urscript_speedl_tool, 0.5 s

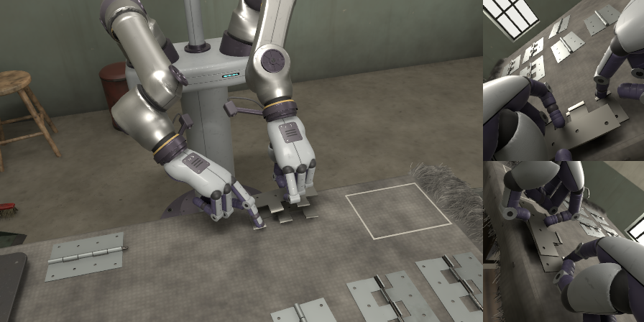R -65 532 569, 13 99 -8, 83 -16 -54, 0, tips 36 85 103, 29 124 132, 6 28 83, -11 24 77. L 59 515 602, 1 100 -6, -32 6 94, 6, tips 17 -30 113, 25 -72 114, 6 -32 83, -11 -28 73. Camera 533, -3 58 82, 100 6 0

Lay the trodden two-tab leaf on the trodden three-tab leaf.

speedl(in_tool([0.001, 0.001, -0.002, 0.00, 0.00, 0.00]), a=5) # right
rq_move(255) # right
set_thumb([0.000, 0.000, 0.000]) # right
set_index([0.000, 0.000, 0.000]) # right
set_middle([0.000, 0.000, 0.000]) # right
set_ring([0.000, 0.000, 0.000]) # right
speedl(in_tool([0.017, -0.018, 0.024, 0.00, 0.02, 0.00]), a=5) # left
rq_move(255) # left
set_thumb([0.000, 0.000, 0.000]) # left
set_index([0.000, 0.000, 0.000]) # left
set_middle([0.000, 0.000, 0.000]) # left
set_ring([0.000, 0.000, 0.000]) # left
